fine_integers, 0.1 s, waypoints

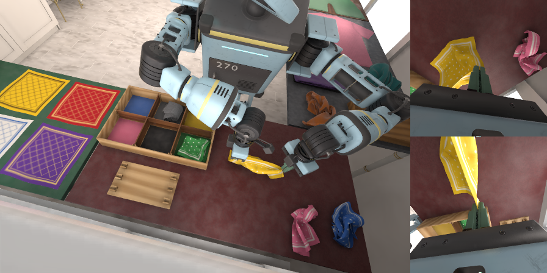R 465 55 172, 0 1 -100, 100 -1 0, 2. L 465 252 167, 1 1 -100, 83 55 1, 2. Base. Camera 785 -43 793, -51 -4 -86, -22 97 9
46475,5530,17217,-22258,-22045,-158,172,46460,25156,16682,14826,27632,139,190,0,0,0

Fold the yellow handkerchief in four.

44621,5613,19717,-22291,-21950,-69,0,44584,25103,19282,13006,28585,24,0,-62,-29,-1
